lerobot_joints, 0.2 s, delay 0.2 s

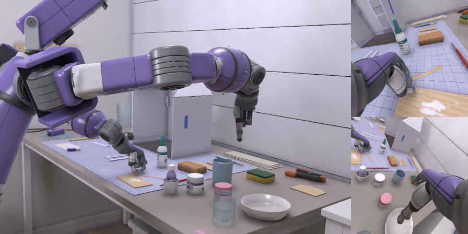R joints -39 125 63 68 129 -57 -43, 618 -326 242, 0 0 -100, 71 70 0, 72, tips 15 -12 123, 15 106 124, 6 44 74, -10 40 66. L joints 87 44 -87 108 21 -70 111, 542 123 10, 13 -26 -96, -89 -45 0, 4, tips 18 -32 105, 19 -60 106, 6 -43 73, -10 -40 65. Torso joints 387. Camera -282 -1177 482, 60 79 -16, 80 -60 3
{"right_j1.pos": -39.2, "right_j2.pos": 125.0, "right_j3.pos": 63.1, "right_j4.pos": 68.5, "right_j5.pos": 128.8, "right_j6.pos": -56.6, "right_j7.pos": -42.9, "right_grip.pos": 75, "right_thumb_x.pos": 14.9, "right_thumb_y.pos": -12.4, "right_thumb_z.pos": 122.9, "right_index_x.pos": 15.3, "right_index_y.pos": 105.5, "right_index_z.pos": 123.8, "right_middle_x.pos": 5.8, "right_middle_y.pos": 43.6, "right_middle_z.pos": 74.2, "right_ring_x.pos": -10.2, "right_ring_y.pos": 40.1, "right_ring_z.pos": 65.9, "left_j1.pos": 87.5, "left_j2.pos": 43.7, "left_j3.pos": -87.3, "left_j4.pos": 108.4, "left_j5.pos": 20.6, "left_j6.pos": -70.5, "left_j7.pos": 110.6, "left_grip.pos": 4, "left_thumb_x.pos": 17.5, "left_thumb_y.pos": -32.4, "left_thumb_z.pos": 104.9, "left_index_x.pos": 18.5, "left_index_y.pos": -59.7, "left_index_z.pos": 106.1, "left_middle_x.pos": 5.9, "left_middle_y.pos": -43.5, "left_middle_z.pos": 73.0, "left_ring_x.pos": -9.7, "left_ring_y.pos": -40.2, "left_ring_z.pos": 65.1, "t1.pos": 387.5}

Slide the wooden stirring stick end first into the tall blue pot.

{"right_j1.pos": -39.1, "right_j2.pos": 125.0, "right_j3.pos": 63.1, "right_j4.pos": 68.6, "right_j5.pos": 128.8, "right_j6.pos": -56.5, "right_j7.pos": -42.8, "right_grip.pos": 74, "right_thumb_x.pos": 14.9, "right_thumb_y.pos": -11.6, "right_thumb_z.pos": 123.2, "right_index_x.pos": 15.3, "right_index_y.pos": 105.2, "right_index_z.pos": 123.6, "right_middle_x.pos": 5.8, "right_middle_y.pos": 43.6, "right_middle_z.pos": 74.1, "right_ring_x.pos": -9.9, "right_ring_y.pos": 39.9, "right_ring_z.pos": 66.4, "left_j1.pos": 87.2, "left_j2.pos": 43.2, "left_j3.pos": -87.3, "left_j4.pos": 107.7, "left_j5.pos": 20.3, "left_j6.pos": -70.3, "left_j7.pos": 110.6, "left_grip.pos": 9, "left_thumb_x.pos": 17.4, "left_thumb_y.pos": -30.1, "left_thumb_z.pos": 106.4, "left_index_x.pos": 17.2, "left_index_y.pos": -63.7, "left_index_z.pos": 107.8, "left_middle_x.pos": 5.9, "left_middle_y.pos": -43.5, "left_middle_z.pos": 74.1, "left_ring_x.pos": -9.7, "left_ring_y.pos": -39.8, "left_ring_z.pos": 66.1, "t1.pos": 387.5}
